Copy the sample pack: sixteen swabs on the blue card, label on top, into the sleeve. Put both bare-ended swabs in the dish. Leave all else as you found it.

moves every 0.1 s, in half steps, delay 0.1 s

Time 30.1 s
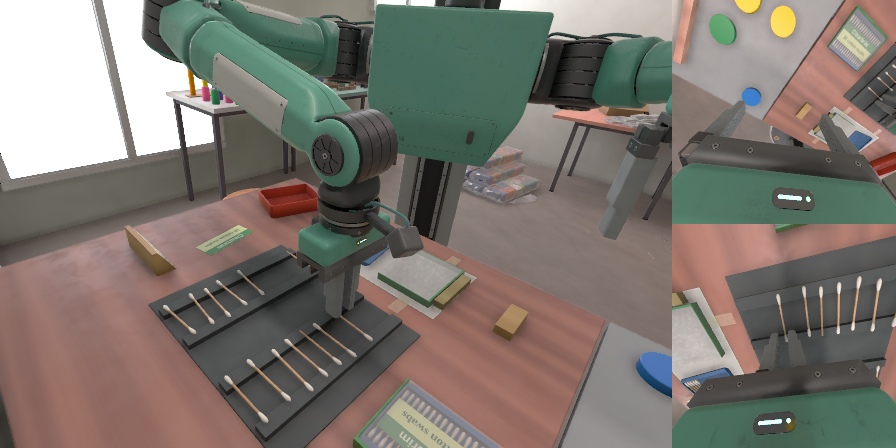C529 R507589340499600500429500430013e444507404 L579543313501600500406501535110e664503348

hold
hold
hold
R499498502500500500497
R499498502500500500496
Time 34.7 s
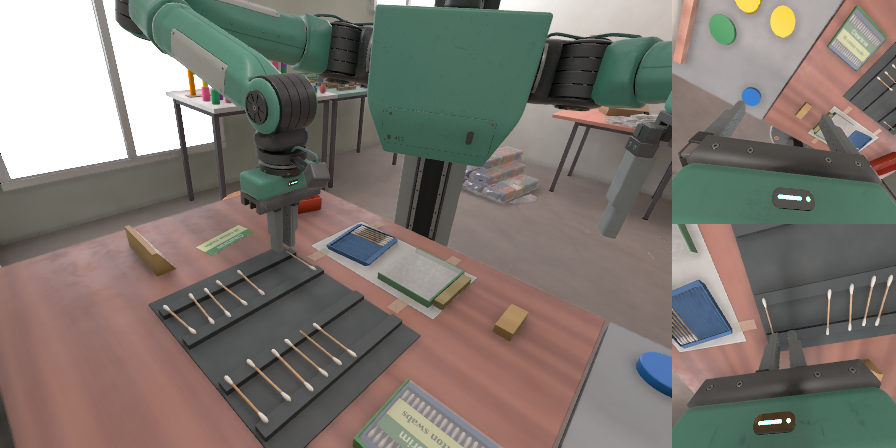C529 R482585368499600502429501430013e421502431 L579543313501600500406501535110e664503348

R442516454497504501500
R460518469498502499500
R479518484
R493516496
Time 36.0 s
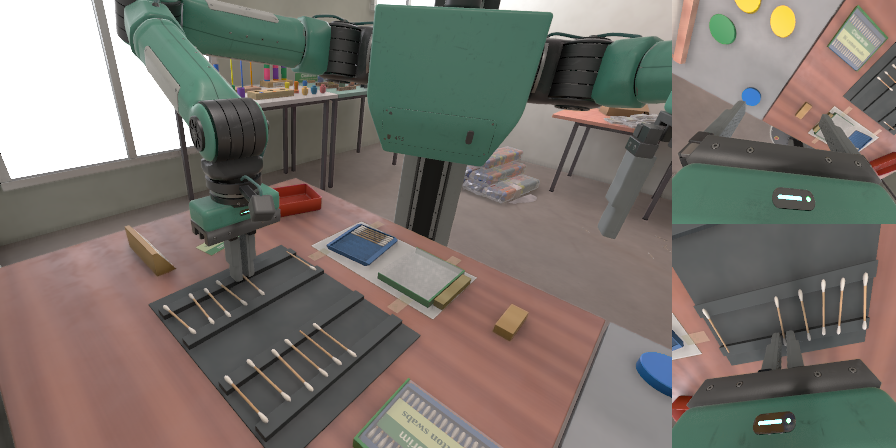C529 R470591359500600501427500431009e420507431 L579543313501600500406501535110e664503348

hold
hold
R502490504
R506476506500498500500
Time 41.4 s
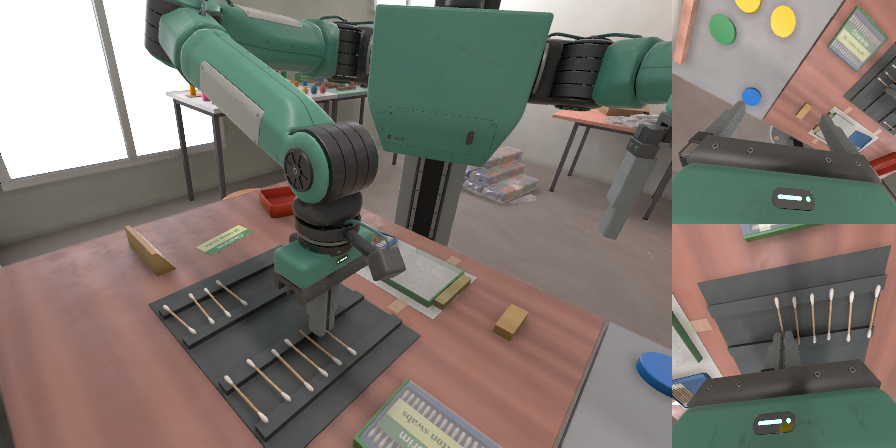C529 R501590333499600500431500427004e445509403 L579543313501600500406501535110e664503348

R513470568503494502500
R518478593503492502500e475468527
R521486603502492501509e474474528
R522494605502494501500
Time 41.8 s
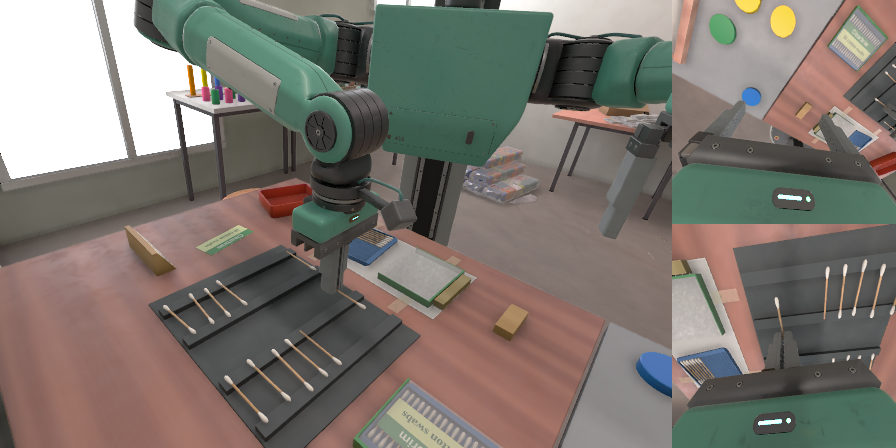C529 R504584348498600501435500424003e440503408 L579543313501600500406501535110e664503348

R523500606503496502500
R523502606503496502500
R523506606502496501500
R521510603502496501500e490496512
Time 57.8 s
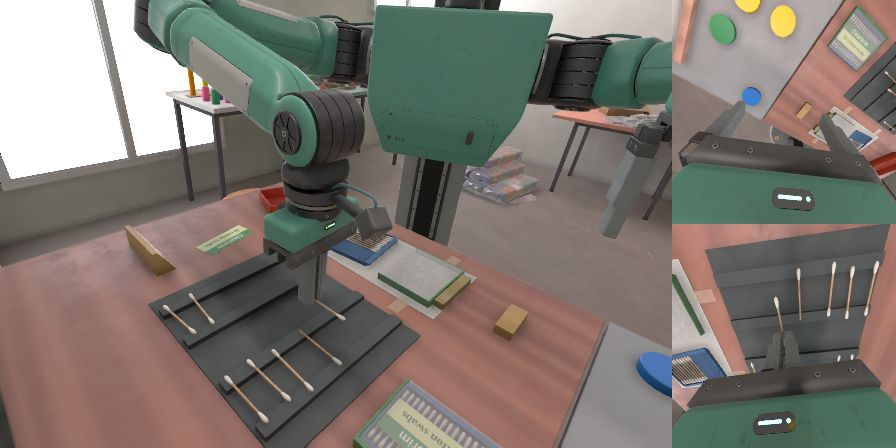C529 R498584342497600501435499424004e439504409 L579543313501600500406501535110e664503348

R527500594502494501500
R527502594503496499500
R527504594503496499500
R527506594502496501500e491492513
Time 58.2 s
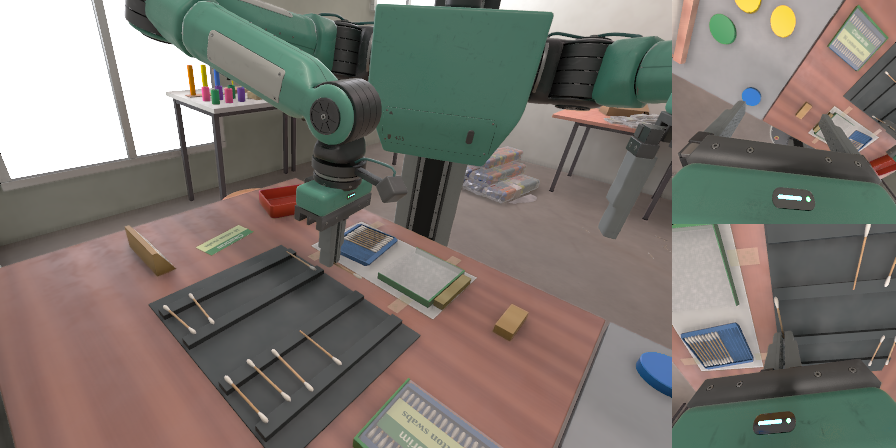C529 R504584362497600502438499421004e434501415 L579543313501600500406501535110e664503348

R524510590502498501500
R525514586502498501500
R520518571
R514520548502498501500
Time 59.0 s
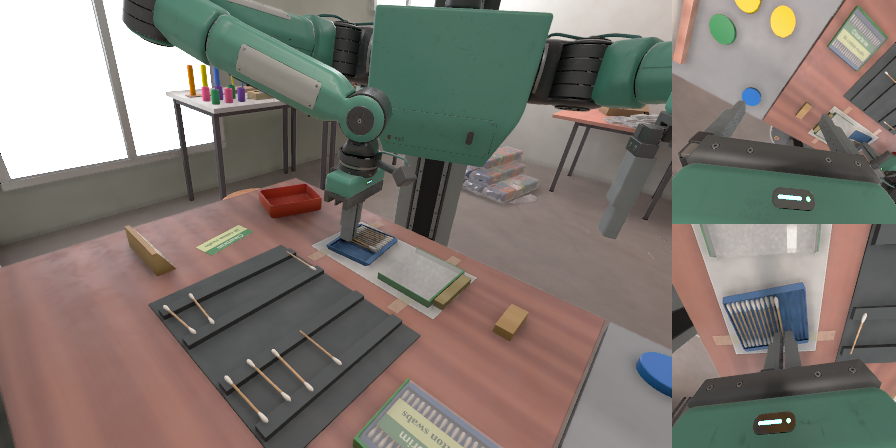C529 R511590389495600503441500419004e432503416 L579543313501600500406501535110e664503348

hold
hold
R501498503500500500510
R501498503500500500509
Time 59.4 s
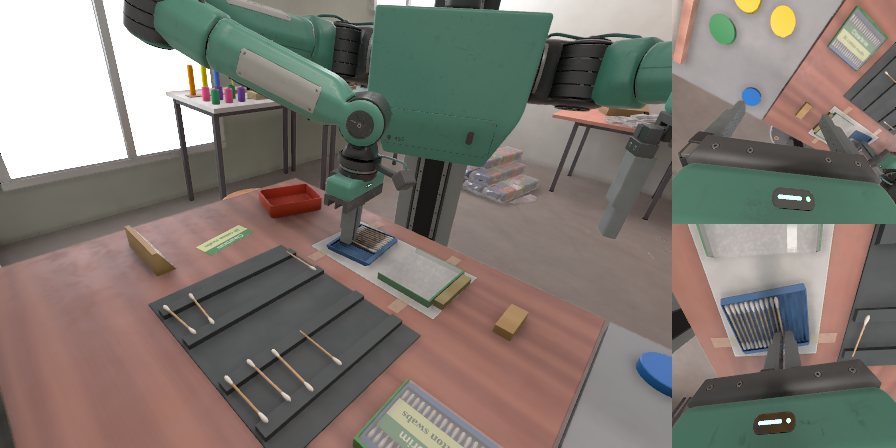C529 R511591389495600503441500419006e432503416 L579543313501600500406501535110e664503348

hold
hold
R497490501
R493474496498502499500
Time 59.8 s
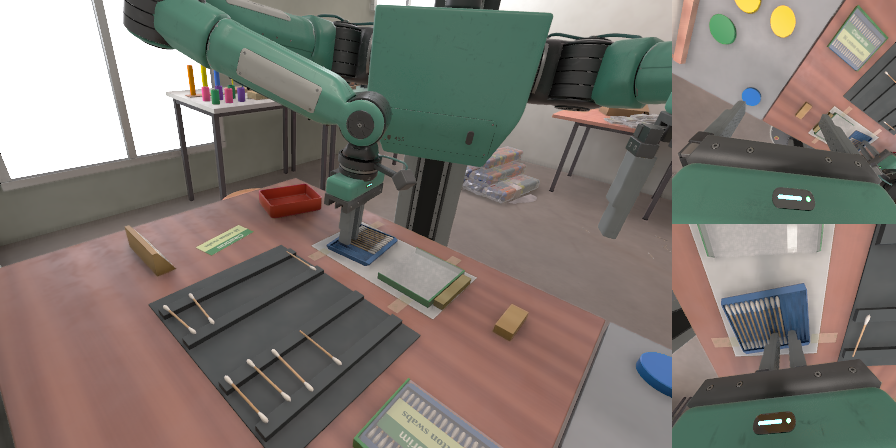C529 R511591389495600504441500419013e432503416 L579543313501600500406501535110e664503348

R476466482499506497500e485480523
R450468463499510497500
R432476448497512498500
R424486440497512498500
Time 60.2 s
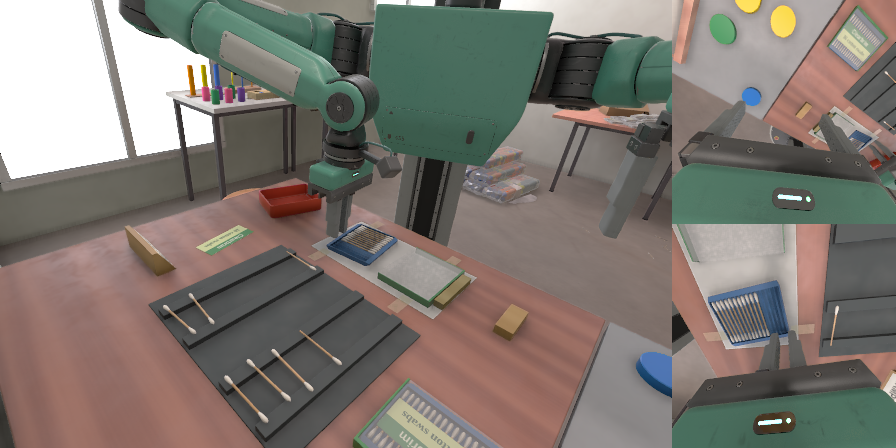C529 R504585382497600503436500423013e428500421 L579543313501600500406501535110e664503348

R422492437498510499500
R422496437498508499500e483508522
R424498438498506499500e491502513
R424500438498506499500e492510509
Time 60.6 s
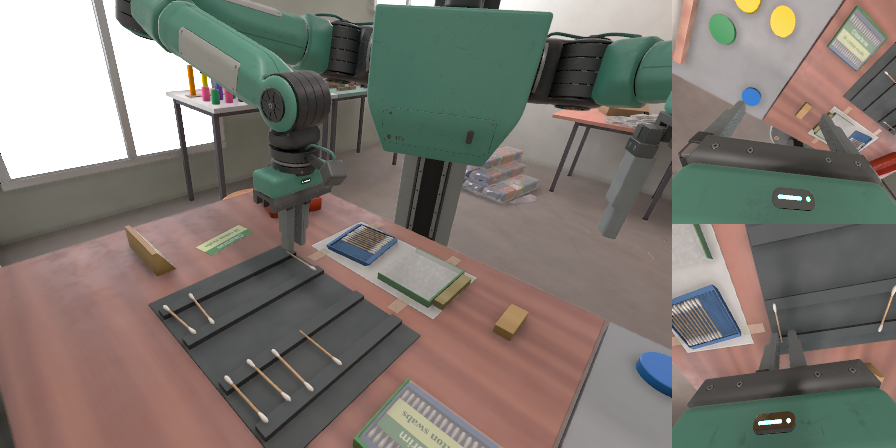C529 R486584368499600502431500428013e423501429 L579543313501600500406501535110e664503348

R424502438497506501500e497512501
R422506437497506501500
R425508439498506499500
R430512442498506499500
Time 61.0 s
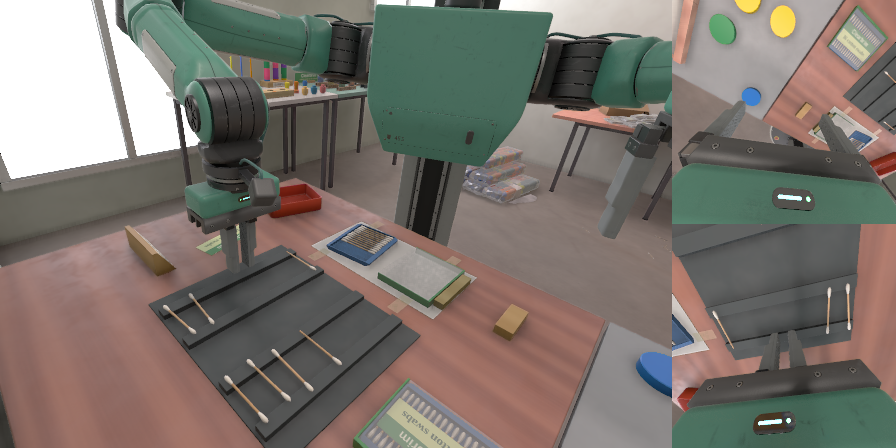C529 R469585354499600501428501431013e422503430 L579543313501600500406501535110e664503348

R443514453
R460516469
R479518484499502502500
R493518496
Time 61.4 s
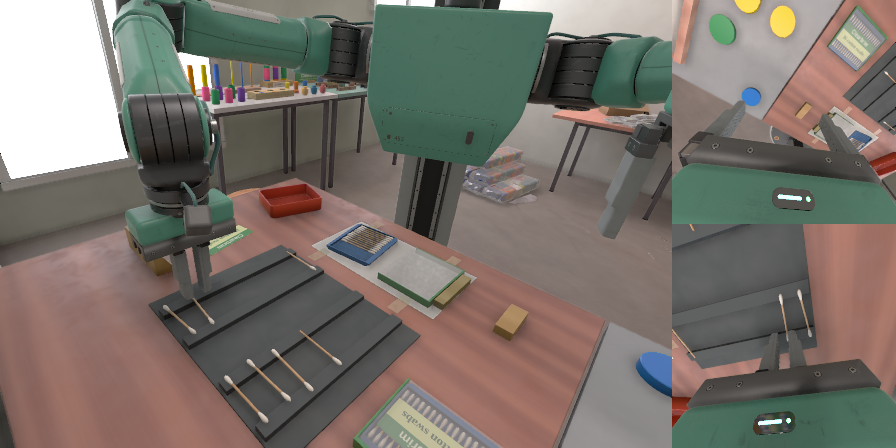C529 R458589345500600501426501433013e422507427 L579543313501600500406501535110e664503348

R500512500
hold
hold
R501498503
hold
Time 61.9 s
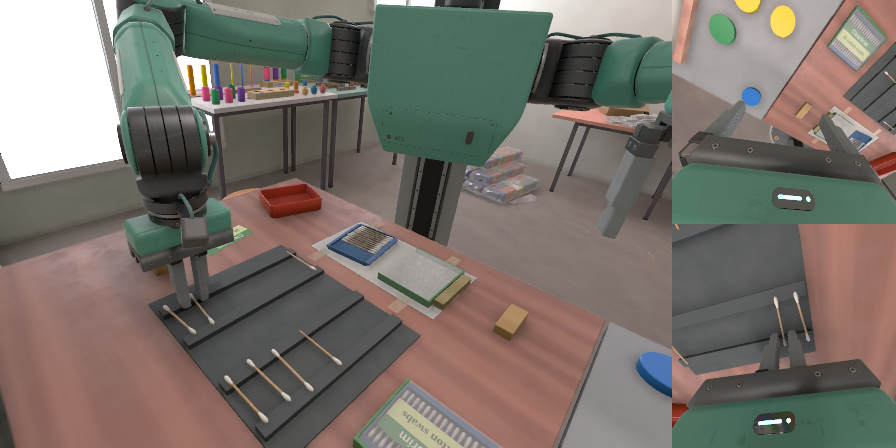C529 R457591344499600501426500433013e423509427 L579543313501600500406501535110e664503348

R501498503500500500497
R501498503500500500496
hold
R499498502498500499497
hold
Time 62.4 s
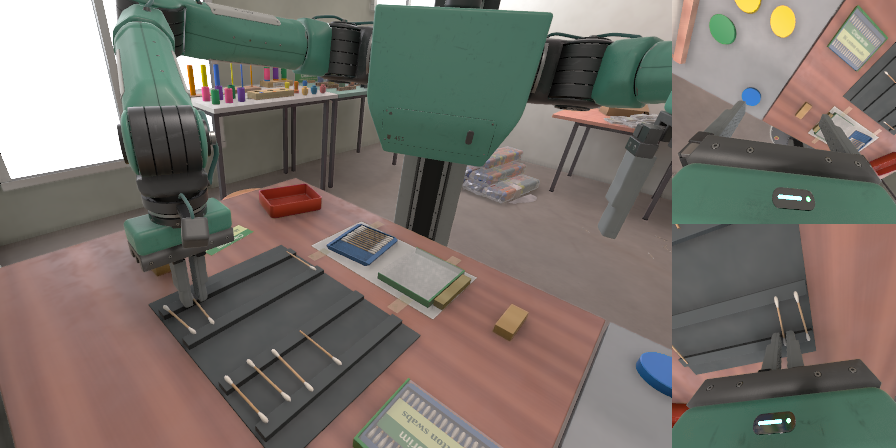C529 R457591344499600501426500433009e423509427 L579543313501600500406501535110e664503348

hold
R505490503502498501500
R507476507502496501500
R525468521501494503496
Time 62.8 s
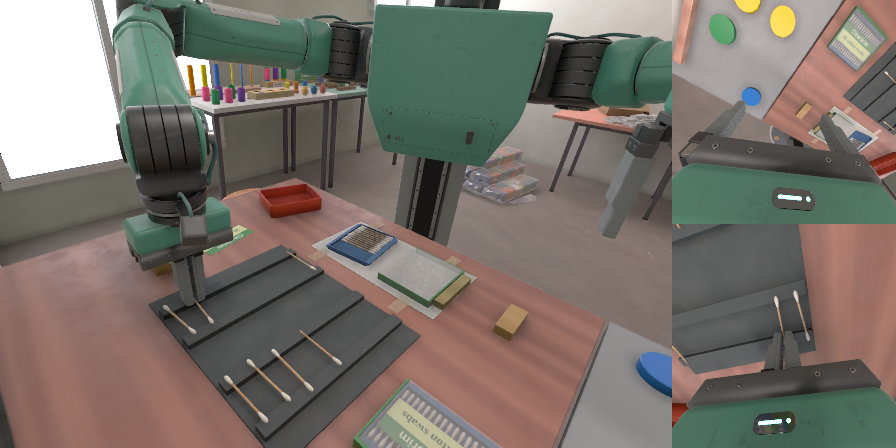C529 R457591344500600501426500433004e423509427 L579543313501600500406501535110e664503348

R549468542501492503500
R566476556502490501500e500474507
R574486563502490501509e504478501
R577492565503492502500
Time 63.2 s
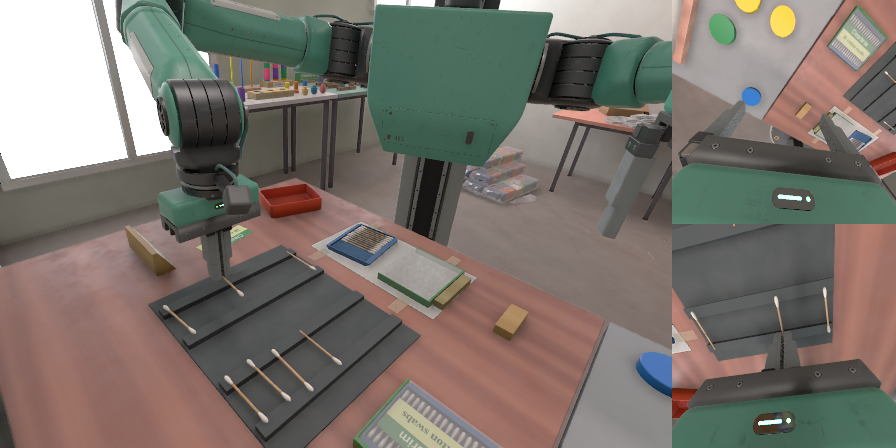C529 R467585352498600501430500428003e422504429 L579543313501600500406501535110e664503348

R577496565502492501500
R578500563503494499500
R577502565503494499509
R577504565502494501500
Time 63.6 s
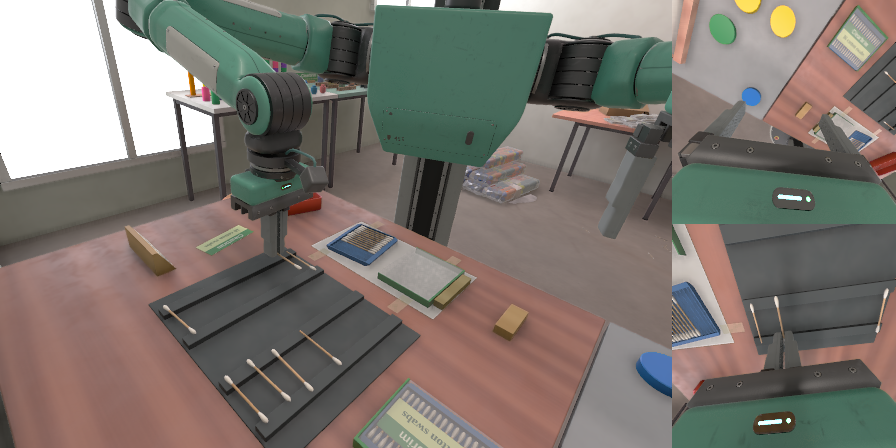C529 R484584366497600502435500424004e423501428 L579543313501600500406501535110e664503348

R577506565502494501500e521492471
R575510561
R571514559500496500500
R558516550501496498500
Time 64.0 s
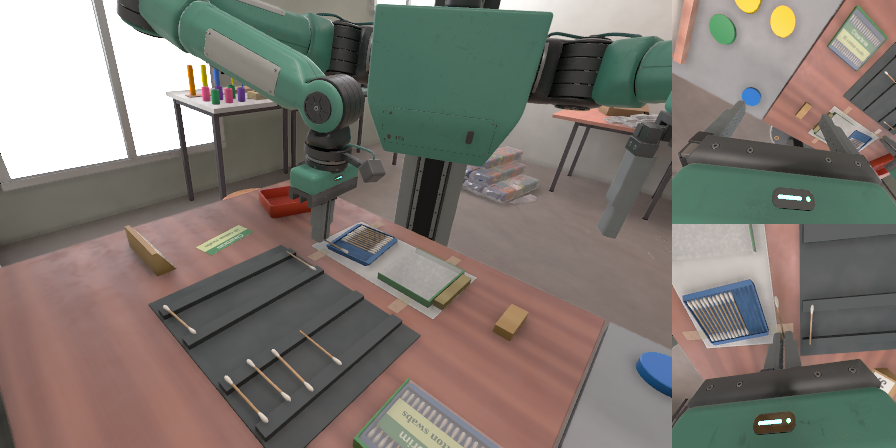C529 R501585380496600503438500422004e427500423 L579543313501600500406501535110e664503348

R537518534
R520520518500498500500
R507518507
R502512504
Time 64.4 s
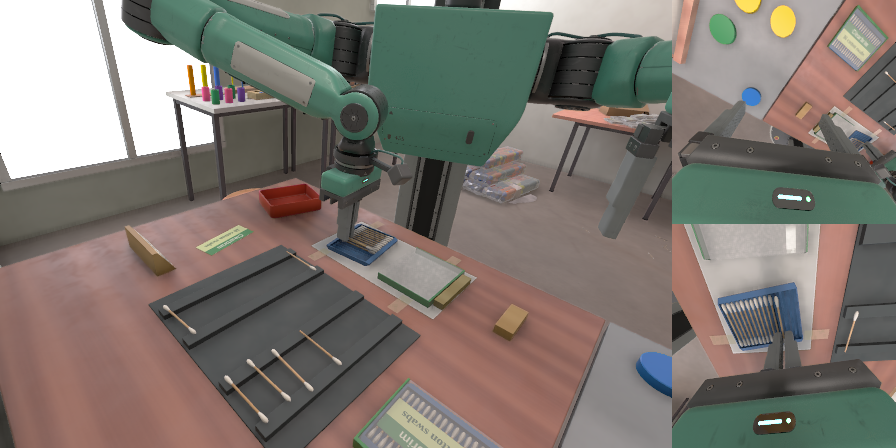C529 R510589387496600503440500420004e431502417 L579543313501600500406501535110e664503348

R499506502
hold
hold
hold
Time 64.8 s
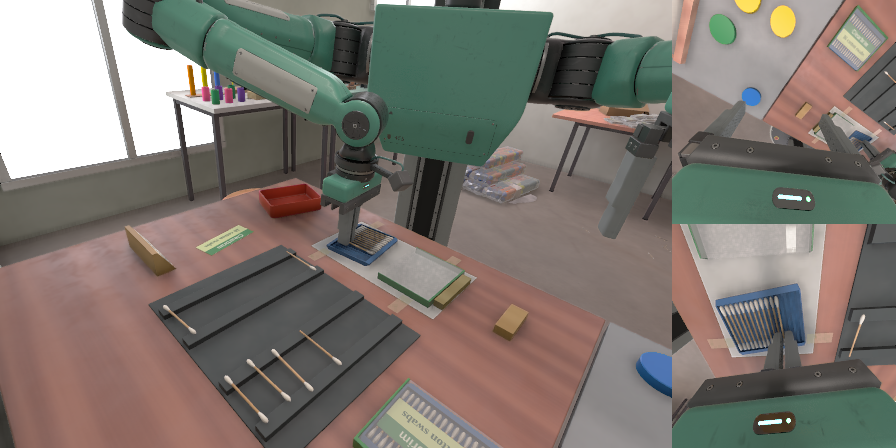C529 R510591388496600503440500420004e431503417 L579543313501600500406501535110e664503348

R501498503500500500510
R501498503500500500509
hold
hold
R498490499500502500500
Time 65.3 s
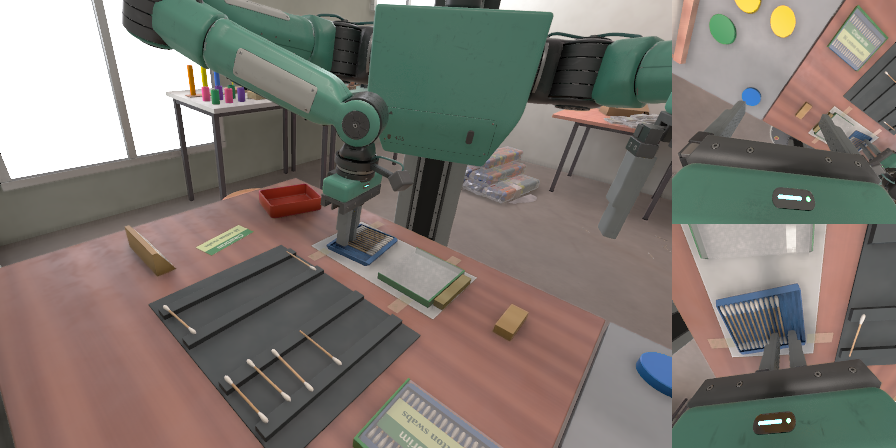C529 R510591388496600503440500420013e431503417 L579543313501600500406501535110e664503348

R497474493
R492466473498504499500e501480506
R481468442498508499500e499484504
R474476420499508497500e504496498
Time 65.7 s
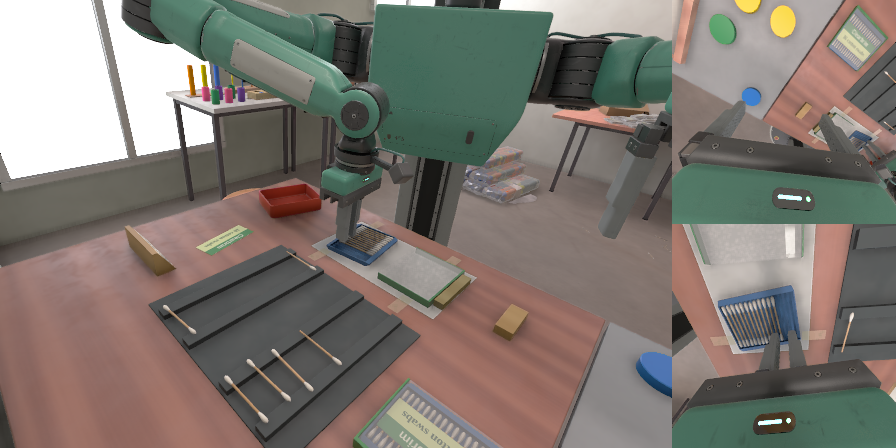C529 R510587385496600503438500421013e431500418 L579543313501600500406501535110e664503348

R470486411498508496500e508504491
R470492408497508498500
R470494408497506501500
R471498406497504501500
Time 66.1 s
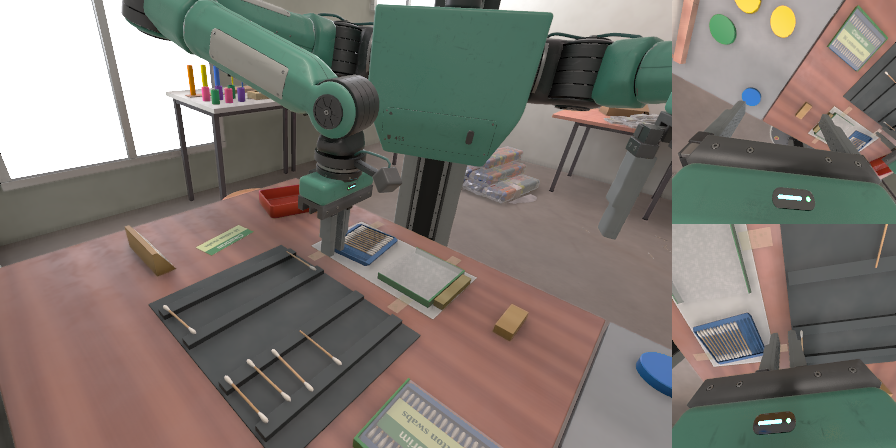C529 R503584365498600502433501426013e432500416 L579543313501600500406501535110e664503348

R469502405497504498500
R470504408497506498500
R469504405e532518466
R471508409498504499500e541516460
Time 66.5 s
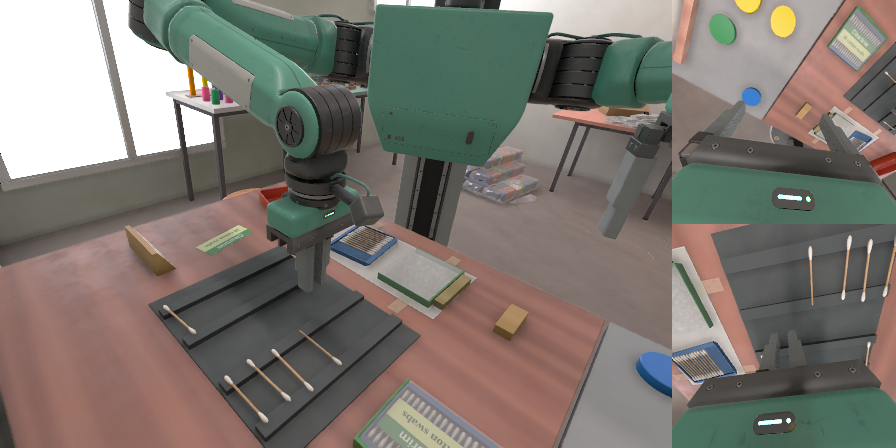C529 R496584344499600501430500428013e437504411 L579543313501600500406501535110e664503348

R472512415e540526462
R477516430497502501500e536526467
R485520454497502501500e529522474
R492518476e516520487
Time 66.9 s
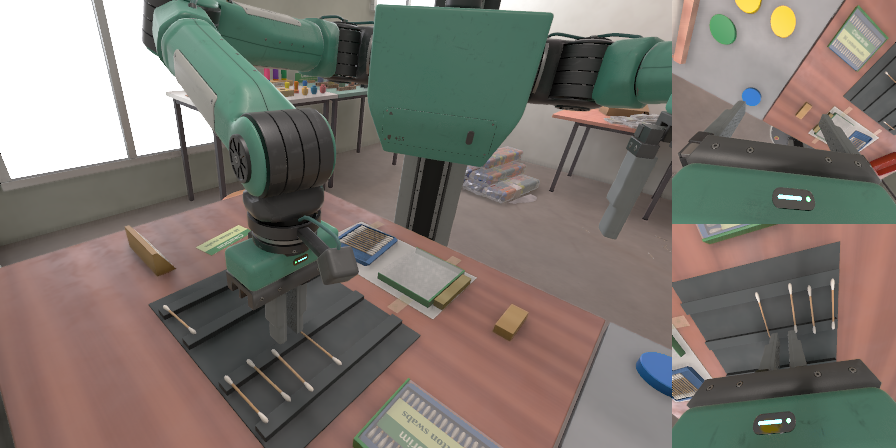C529 R490587325500600501429501430013e445508403 L579543313501600500406501535110e664503348

R496516492
R497512501
R501506503
hold
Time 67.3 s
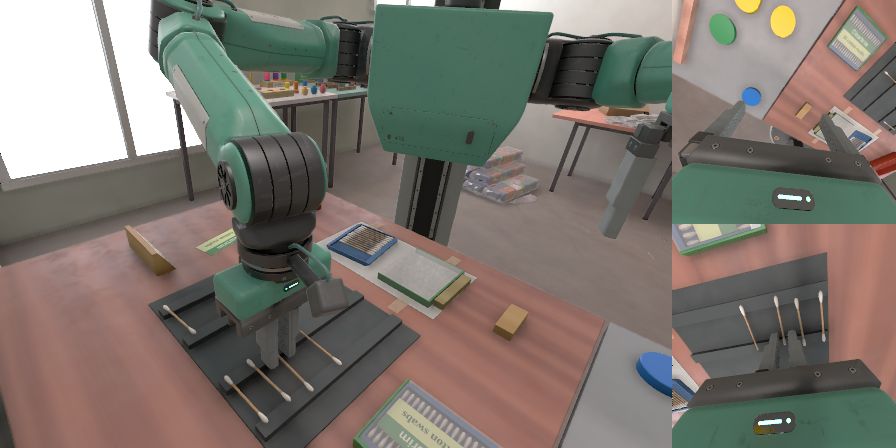C529 R489591321500600501428500430013e447511401 L579543313501600500406501535110e664503348

hold
hold
R499498502500500500497
R499498502500500500496
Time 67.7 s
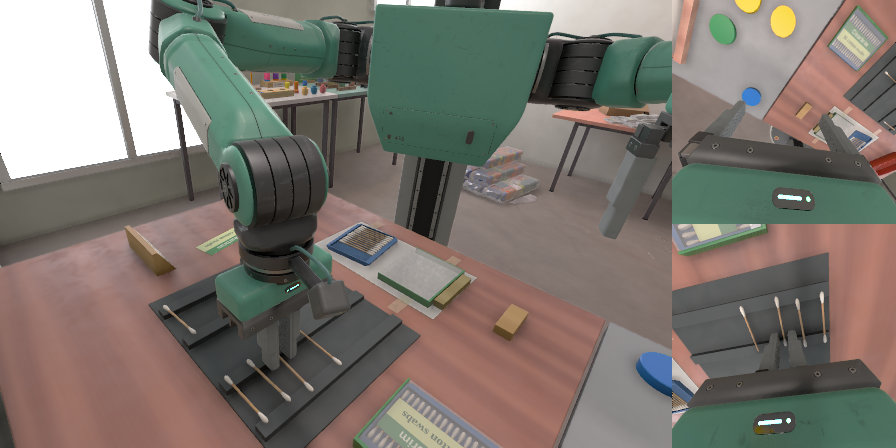C529 R489591322499600500428500430012e447511401 L579543313501600500406501535110e664503348

hold
R501498503500500500497
hold
hold
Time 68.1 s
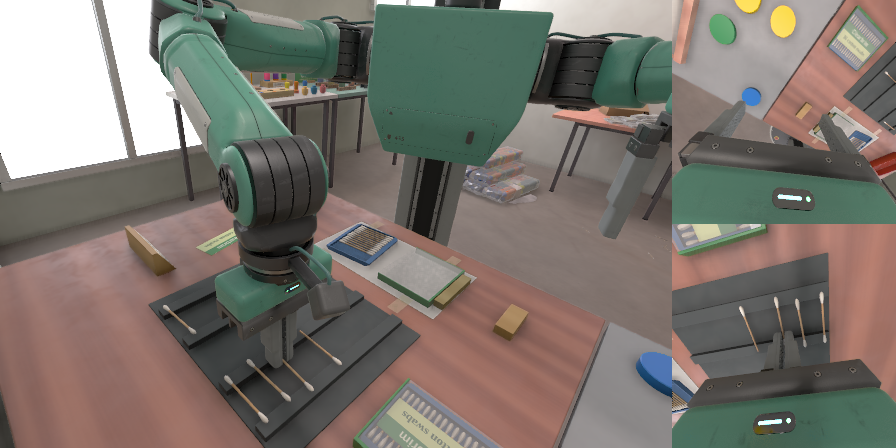C529 R489591321499600501428500430004e447511401 L579543313501600500406501535110e664503348

R499490504
R502474511500498500500
R508466532500494500496
R517468561501492503500
R523478585502492504500
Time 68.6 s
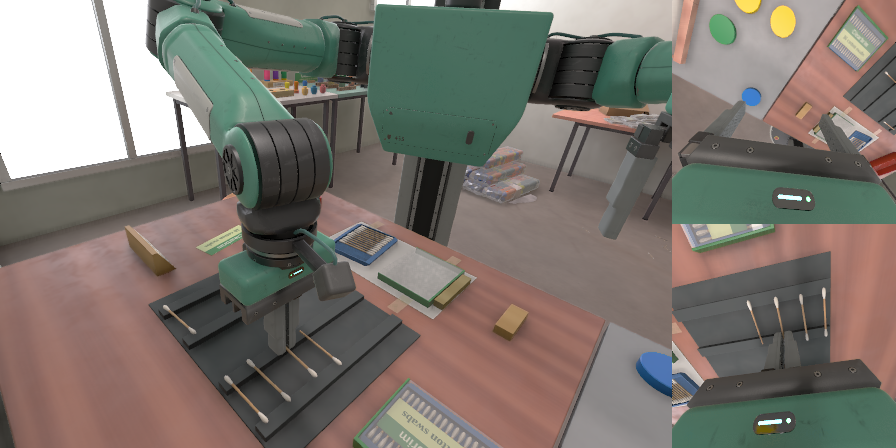C529 R490587324499600501430500429003e445509403 L579543313501600500406501535110e664503348

R526486591503492502509
R528492595503492499500
R528496595503494499500
R528500595502496501500e479484525
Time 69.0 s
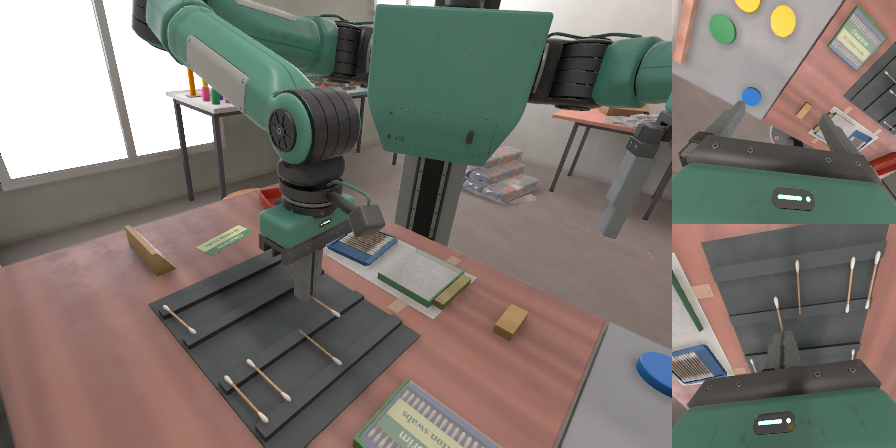C529 R496584344497600501435499424004e437504410 L579543313501600500406501535110e664503348

R530502596502494501500
R528504595503494502509
R527508597
R528510592502496501500
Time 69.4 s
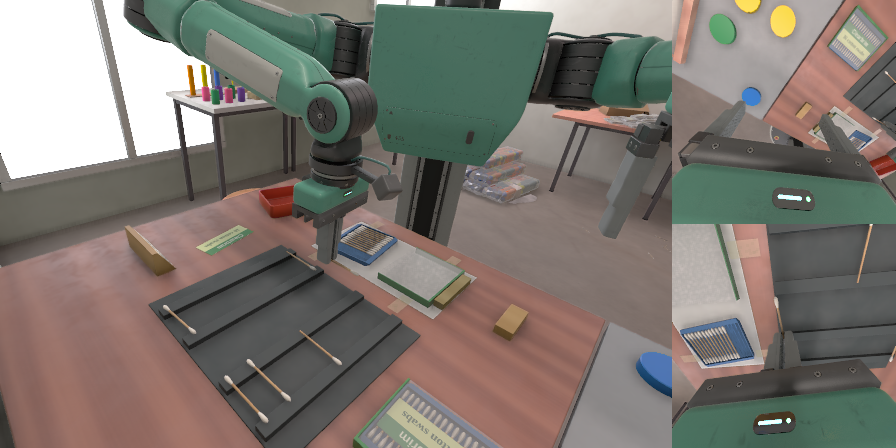C529 R503584364496600502438499422004e433501416 L579543313501600500406501535110e664503348

R525514589e492502509
R522516572503498499500e499502502
R516518549503498499500
R508520527
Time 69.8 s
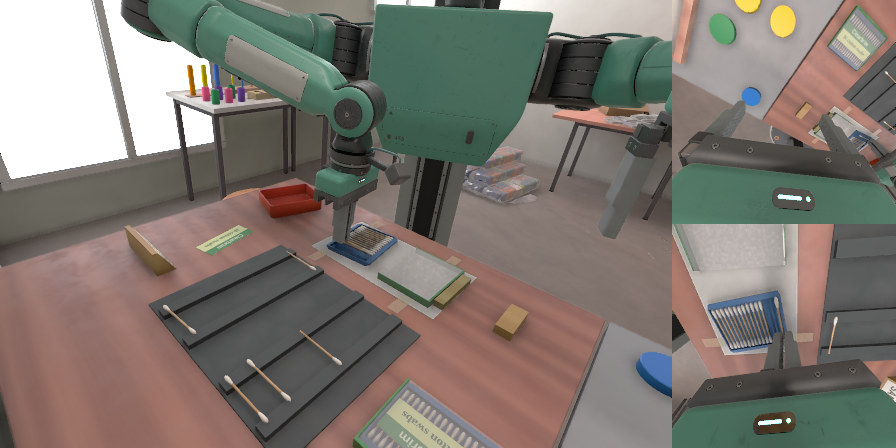C529 R508587383496600503440500420004e431500418 L579543313501600500406501535110e664503348

R502518511
R499514504
hold
hold
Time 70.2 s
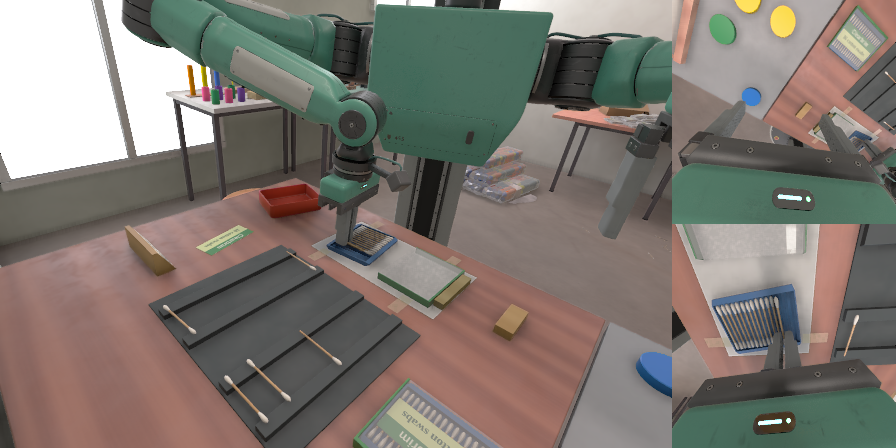C529 R509591386496600504440501420004e431503417 L579543313501600500406501535110e664503348

hold
R500498500500500500510
R500498500500500500509
hold
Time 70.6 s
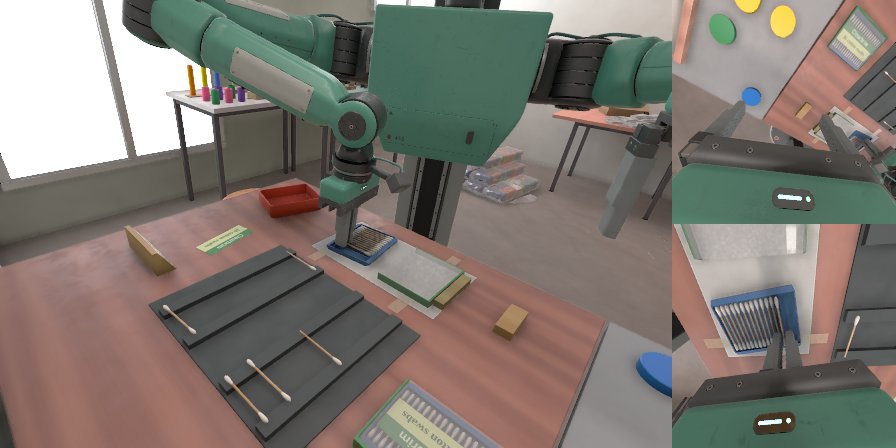C529 R509591386496600504440501420014e431503417 L579543313501600500406501535110e664503348

hold
R500490500
R496474495498500499500
R487466472498502499500
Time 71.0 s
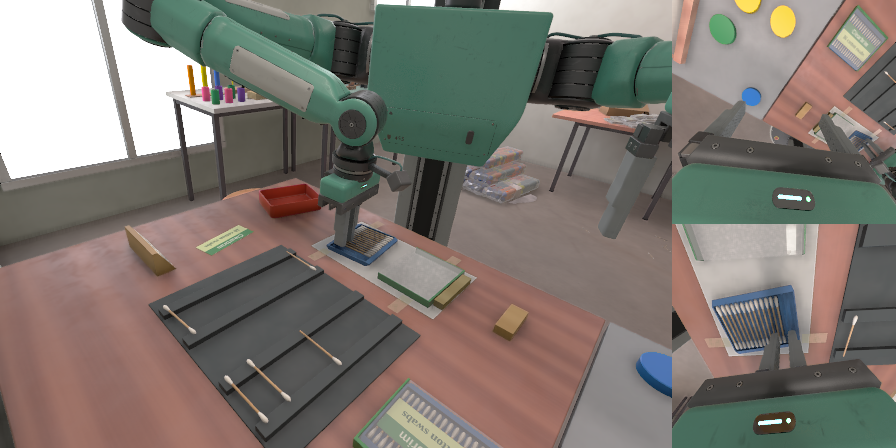C529 R509590386496600504440501420013e431503417 L579543313501600500406501535110e664503348

R476468439498506499500
R467474416497506498500e503492499
R463484406497504498500
R463492404498504499500
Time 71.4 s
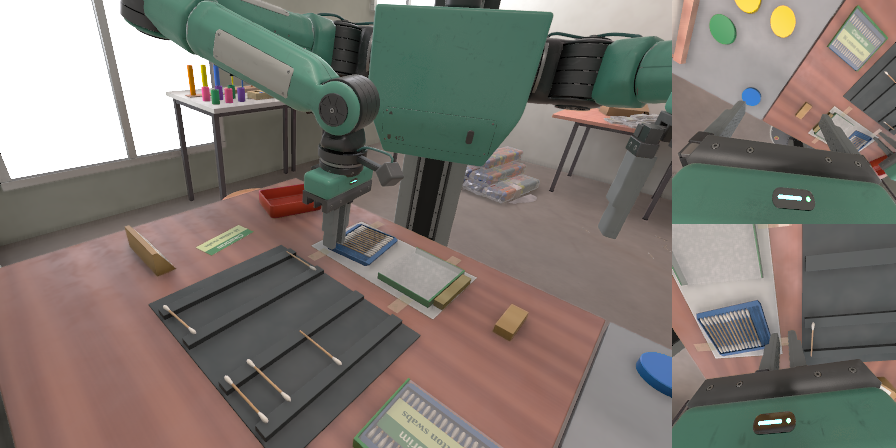C529 R503584371497600502437500422013e430500419 L579543313501600500406501535110e664503348

R463496404498504499500
R463498404497504498500
R463502404e523516472
R463504404497502501500e533512464
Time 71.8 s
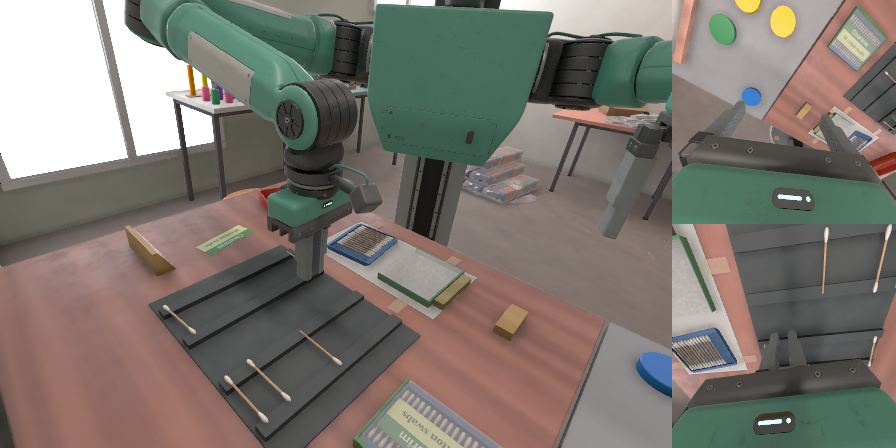C529 R495584349499600502435501424013e433503415 L579543313501600500406501535110e664503348

R463506404497502501500
R463508406498502499500
R466512410498502499500
R472516426497502501500
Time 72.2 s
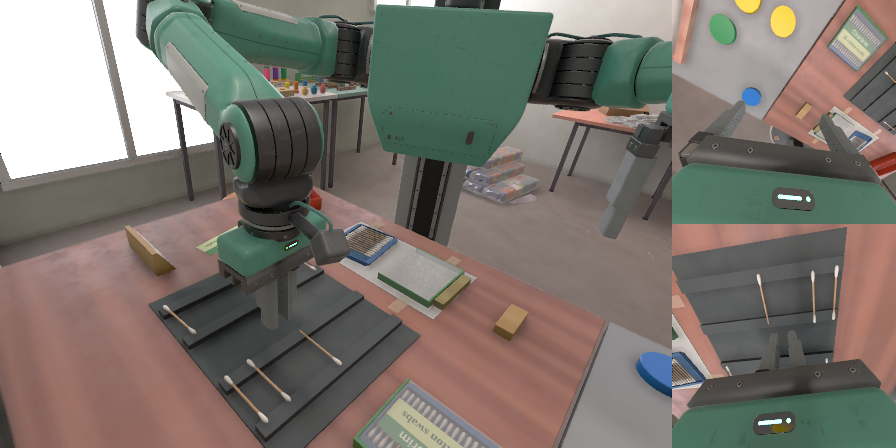C529 R487585328500600502434501425013e440507407 L579543313501600500406501535110e664503348

R480520451
R488520475
R496518492
R500514500
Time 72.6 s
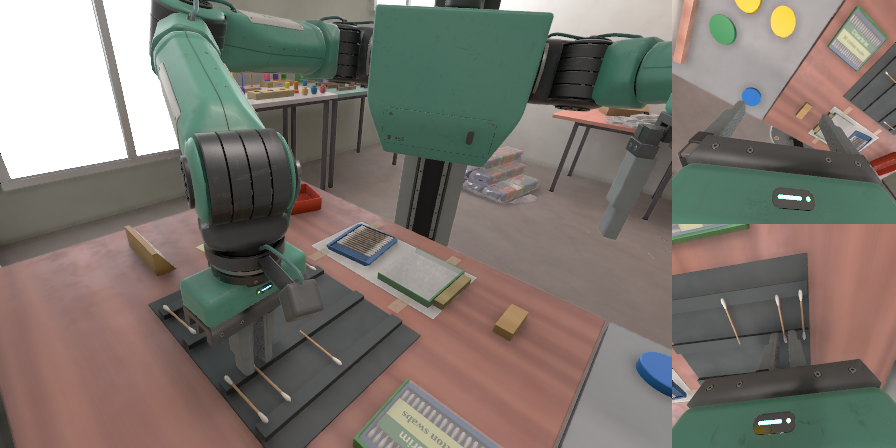C529 R483590318499600501433500425013e447512401 L579543313501600500406501535110e664503348

hold
hold
hold
R501498503498500499497
R501498503498500499496
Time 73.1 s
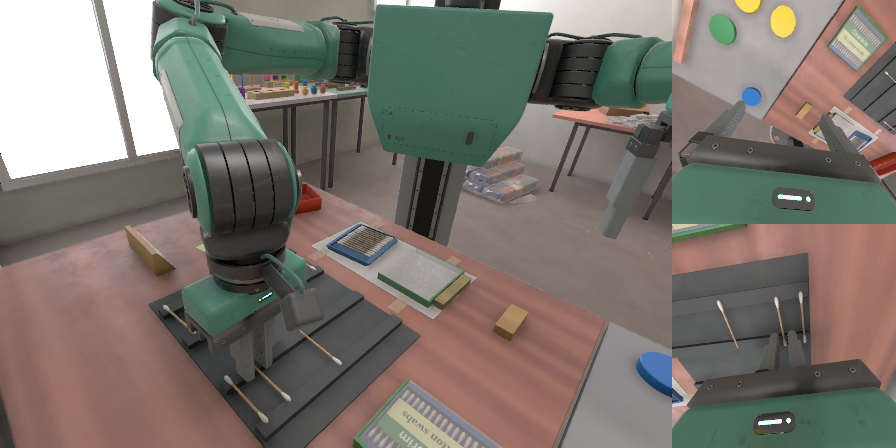C529 R483591318499600501433500425013e447513401 L579543313501600500406501535110e664503348

hold
R498498503500500500497
hold
hold
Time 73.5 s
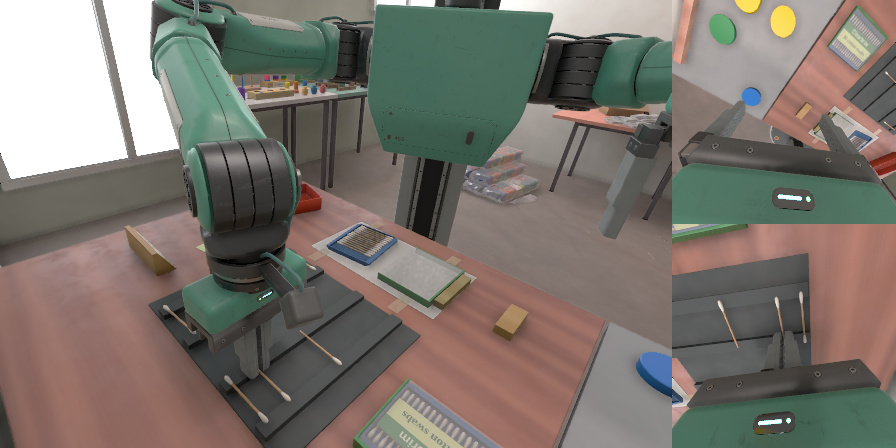C529 R483591318499600500433500425004e447513401 L579543313501600500406501535110e664503348

R501490506
R505474511502500501500
R512466532502498501496
R522470565502496504500
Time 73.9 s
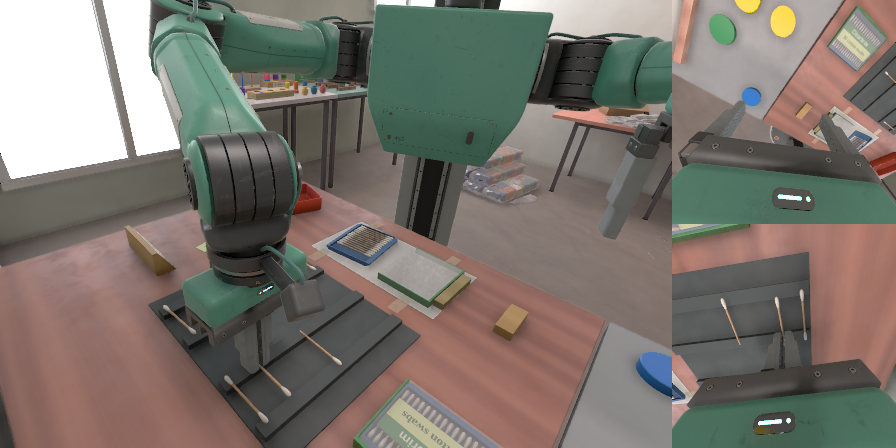C529 R483589319499600501433500425004e446511401 L579543313501600500406501535110e664503348

R528476588502494504500
R534486597503494502509e469470532
R536492598
R536496598503498502500
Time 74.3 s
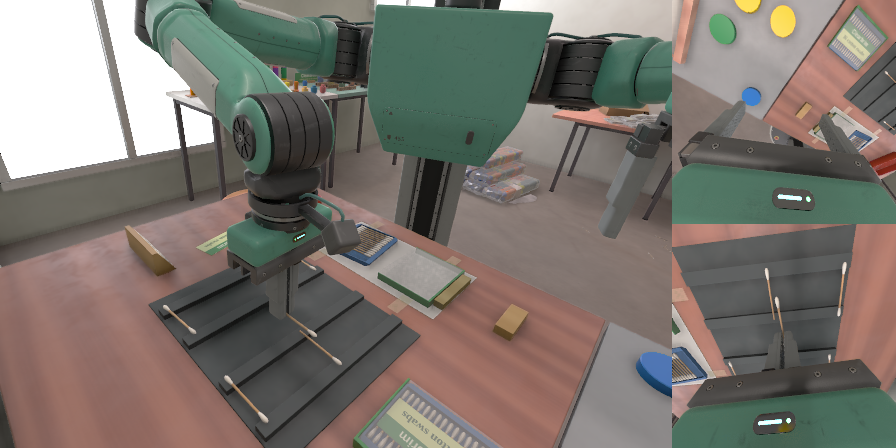C529 R490584335497600502436499423003e439504408 L579543313501600500406501535110e664503348

R535500600503496502500
R537502601502496501509
R538504599502498501500
R536506598504498501500e488490514
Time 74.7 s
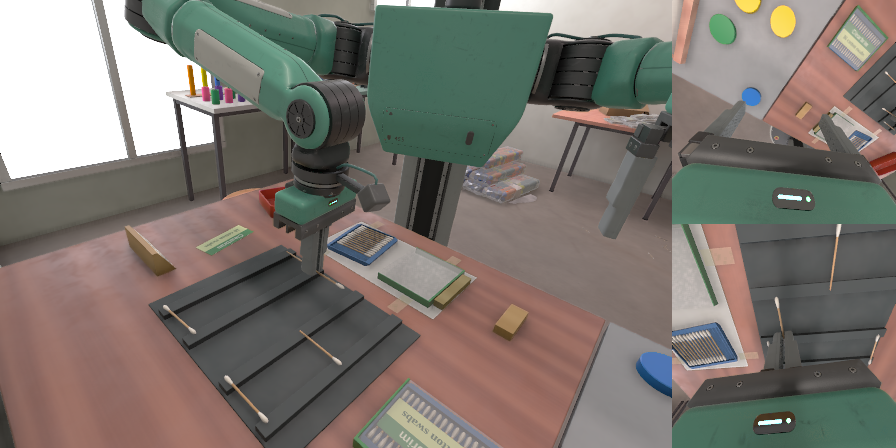C529 R498584357495600503438499421004e433501415 L579543313501600500406501535110e664503348

R534510594
R534514590502498501500
R529518576
R520518554
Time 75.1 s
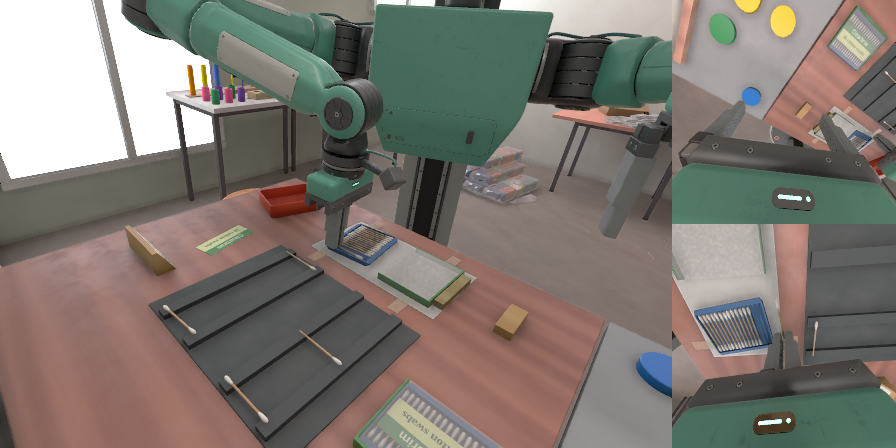C529 R506586378494600504440500420004e431500417 L579543313501600500406501535110e664503348

R510518528
R504518512
R501514503
hold
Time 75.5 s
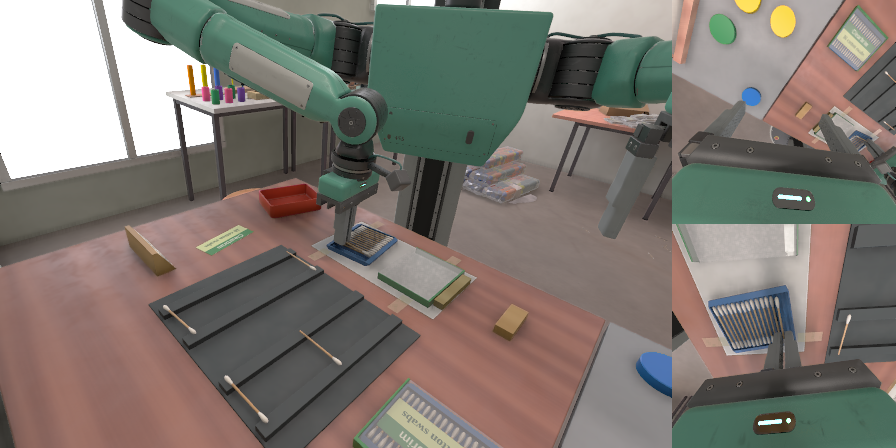C529 R508590385494600504440500420004e431502417 L579543313501600500406501535110e664503348

hold
R501498503
hold
R499498502500498500490
R501498503500496500500
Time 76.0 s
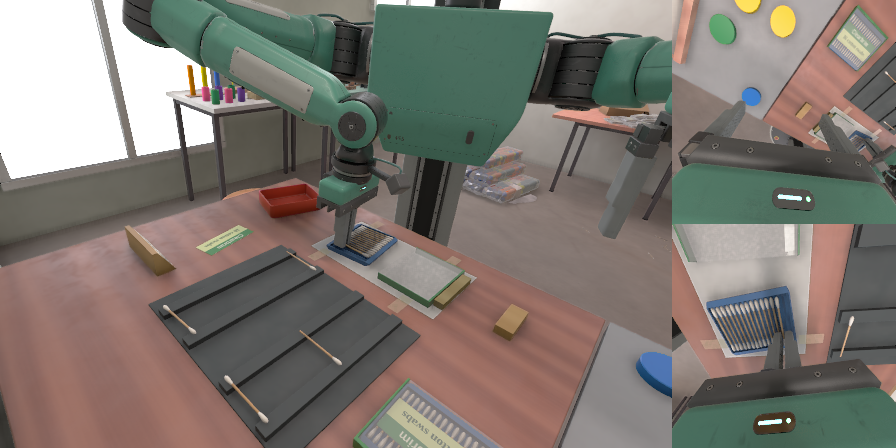C529 R509591385494600504440500420004e431503417 L579543313501600500406501535110e664503348

R501500503500496500500
hold
R499498502500500500510
hold
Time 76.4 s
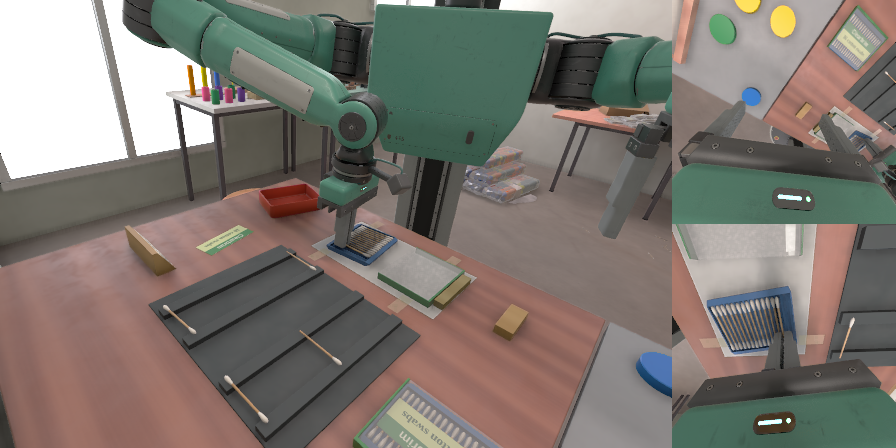C529 R509591385494600504442500419003e432503417 L579543313501600500406501535110e664503348

hold
hold
R498490499
R493474496
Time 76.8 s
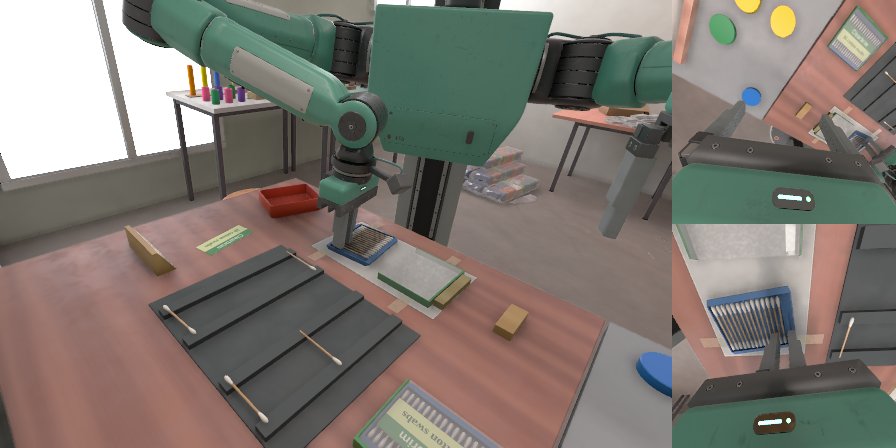C529 R508591385494600504441500419013e431503417 L579543313501600500406501535110e664503348

R474466481498502499500e486482522
R448470459497504498500e475486534
R429478444498504496500e469496540
R421486438498502496500
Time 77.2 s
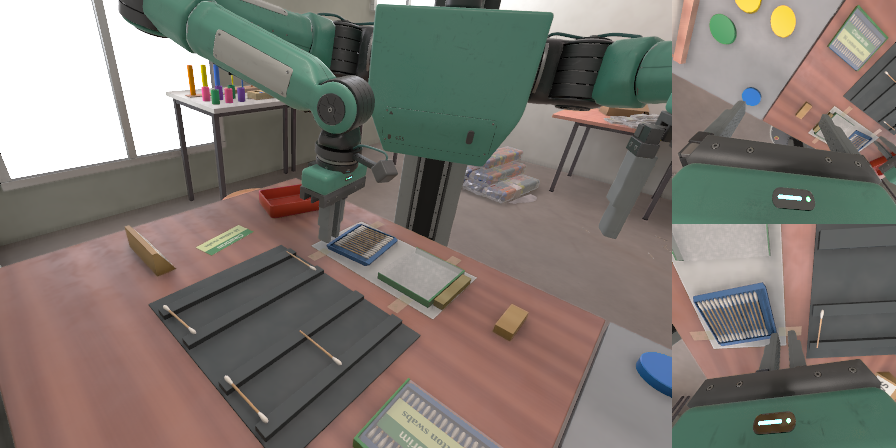C529 R500585378495600503440500420013e428499421 L579543313501600500406501535110e664503348

R416492435497502498500
R419496434
R419498434498502499500
R419500434497502498500e495512504
